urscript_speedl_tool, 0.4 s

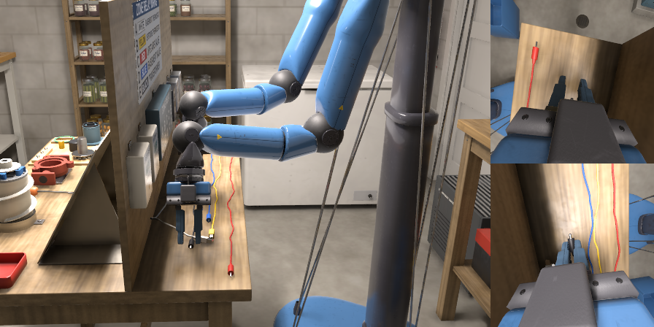R -141 539 1397, -3 94 35, 100 0 9, 11. L -119 548 995, 2 89 -46, -100 0 -4, 27. Base. Camera 601, 0 35 94, 100 -1 0

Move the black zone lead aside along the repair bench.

speedl(in_tool([0.214, 0.007, 0.086, -0.04, 0.00, 0.09]), a=5) # right
rq_move(255) # right
speedl(in_tool([0.120, -0.011, 0.014, 0.00, 0.70, 0.00]), a=5) # left
rq_move(183) # left
set_base([0.000, 0.000, 0.000])
